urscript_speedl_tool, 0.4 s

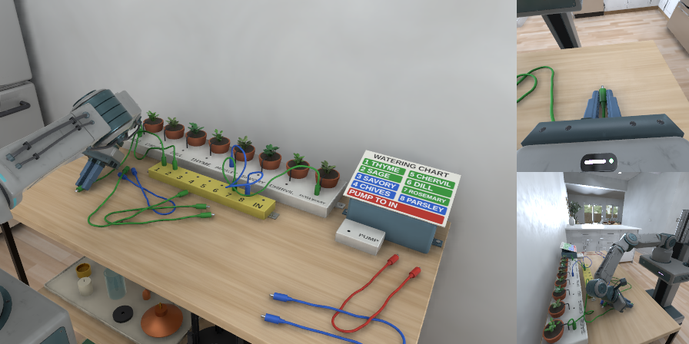R -448 610 944, -40 63 -67, -86 -1 51, 13. Base. Camera 625, 2 51 86, 100 -4 0

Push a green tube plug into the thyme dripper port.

speedl(in_tool([0.039, -0.001, -0.033, 0.00, -0.09, 0.00]), a=5)
rq_move(254)
set_base([0.000, 0.000, 0.000])
